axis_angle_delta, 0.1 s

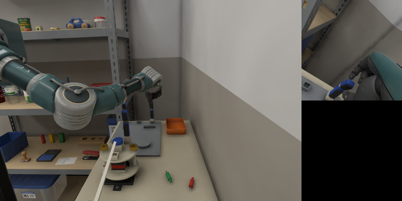R 627 32 114, 11 28 -95, 33 90 30, 14, tips 15 27 124, 15 67 126, 6 43 74, -10 40 66, -21 39 60. Base. Camera 389 -793 397, 26 92 -30, 96 -29 -4

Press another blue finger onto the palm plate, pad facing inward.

position: 0.0 0.0 0.0; gripper: 0.7; thumb: 0.0 0.4 0.1; index: 0.0 -0.6 0.0; middle: 0.0 0.0 0.0; ring: 0.0 0.0 0.0; little: 0.0 0.0 0.0
base: 0.0 0.0 0.0
